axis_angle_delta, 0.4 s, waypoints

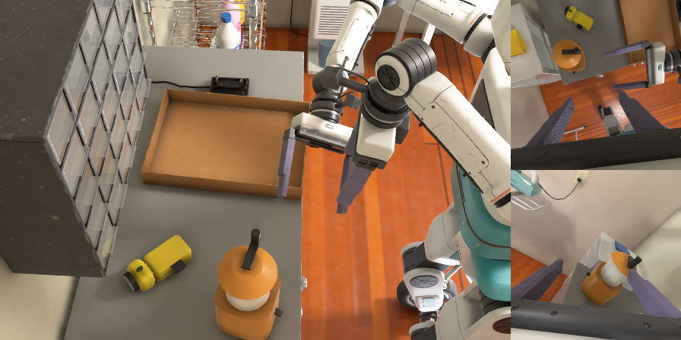R 462 89 227, 12 92 -38, 90 6 43, 128. L 419 172 432, 15 -7 -99, -15 -99 5, 88. Camera 542 760 1215, 3 -60 -80, -100 -6 0

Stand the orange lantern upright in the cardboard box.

right position: 2.8 2.8 -3.0; rotation: 0.61 0.31 -0.73 25.3
left position: 7.4 -9.7 -3.5; rotation: -0.32 -0.71 -0.63 26.8; gripper: 4.2
